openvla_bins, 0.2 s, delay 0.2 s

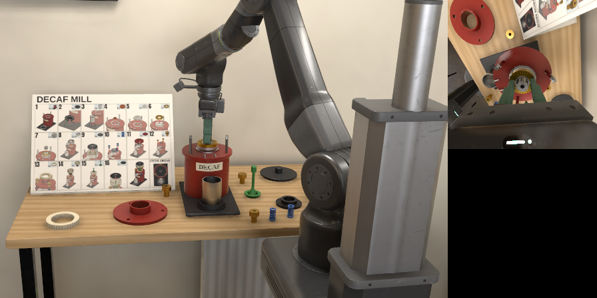R -47 -35 1598, -4 95 31, 5 -31 95, 32. Base. Camera 652, 3 -95 -32

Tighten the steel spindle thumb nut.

128 128 128 130 48 101 75 128 128 128
